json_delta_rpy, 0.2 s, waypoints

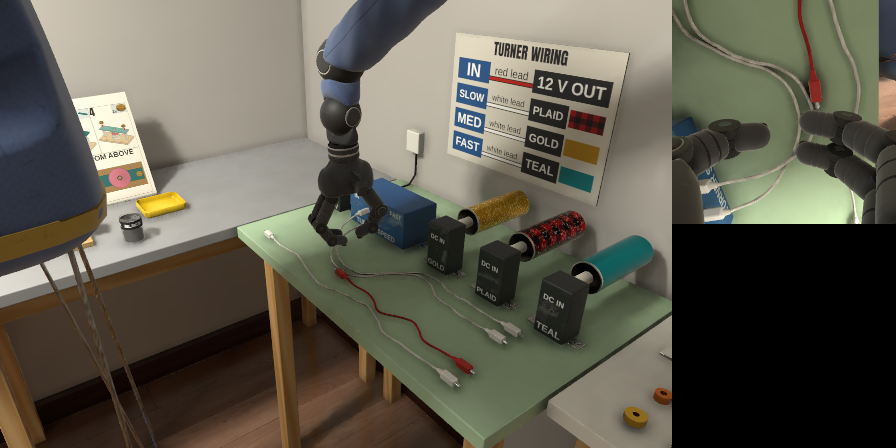R 658 54 69, 6 -2 -100, -95 31 -6, 23, tips 0 -24 159, 15 22 160, -15 22 160. Base. Camera 54 -701 586, 54 71 -45, 79 -61 -2

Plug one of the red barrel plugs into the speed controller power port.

{"arm": {"position": {"x": -23.6, "y": -25.6, "z": -9.1}, "rotation": {"roll": 1.1, "pitch": 2.5, "yaw": 15.5}, "thumb": {"thumb_x": 0.0, "thumb_y": -0.6, "thumb_z": 0.1}, "index": {"index_x": 0.0, "index_y": -0.1, "index_z": 0.1}, "middle": {"middle_x": 0.0, "middle_y": 0.5, "middle_z": 0.3}}}
